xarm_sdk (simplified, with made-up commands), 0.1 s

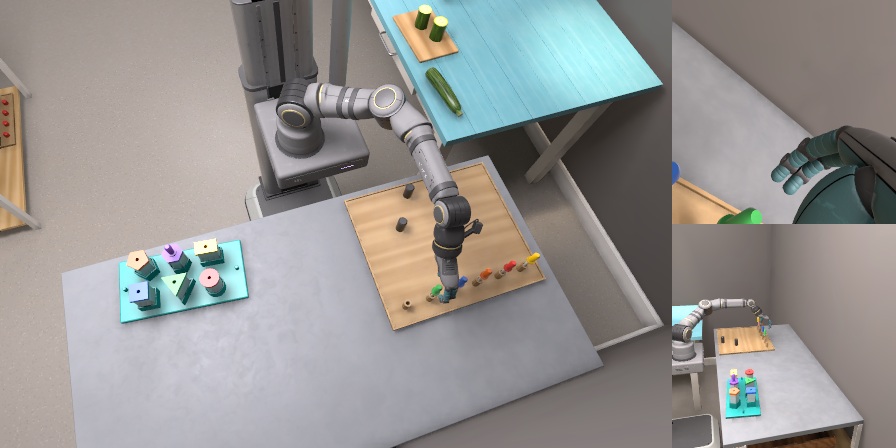R 632 190 962, 1 -1 -100, 96 -27 1, 43, tips 13 11 104, 21 67 105, 6 68 105. Base. Camera 822 -198 1988, -38 17 -91, 33 94 4
arm.set_servo_cartesian([632.4, 189.5, 961.7, 179.6, 0.2, 74.3])
arm.set_gripper_position(457)
arm.move_thumb(12.8, 11.4, 104.2)
arm.move_index(20.5, 67.1, 105.0)
arm.move_middle(5.8, 67.6, 105.3)
base.move(0.0, 0.0, 0.0)

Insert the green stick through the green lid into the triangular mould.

arm.set_servo_cartesian([631.4, 190.1, 947.2, 180.0, 0.0, 74.3])
arm.set_gripper_position(310)
arm.move_thumb(12.8, 20.4, 104.2)
arm.move_index(19.5, 59.1, 105.0)
arm.move_middle(5.8, 58.6, 105.3)
